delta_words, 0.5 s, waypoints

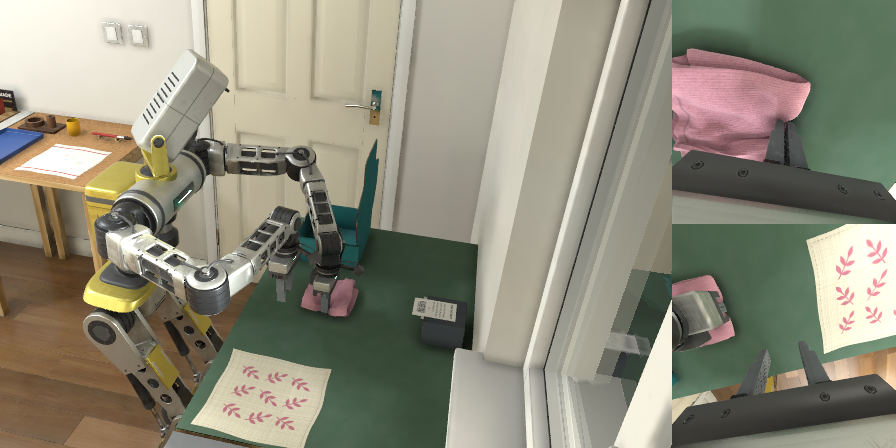R -83 972 1303, 0 100 1, -28 1 -96, 41. L 24 1104 1412, -1 100 0, -26 0 -96, 3. Base. Camera 1124, 2 51 86, 100 -5 0

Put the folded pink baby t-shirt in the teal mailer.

R right 0 L left 14 up 138 away 64 ccw 2 close 3 B500500500
